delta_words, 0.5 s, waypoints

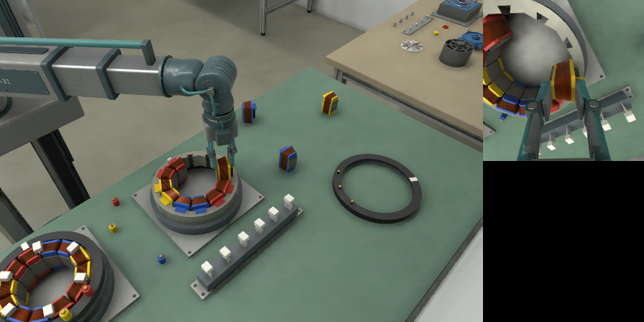R -55 638 608, 0 100 0, 97 0 23, 29. Base. Camera 767, -1 73 69, 100 1 0

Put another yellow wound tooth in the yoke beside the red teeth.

R down 23 close 28 B500500500
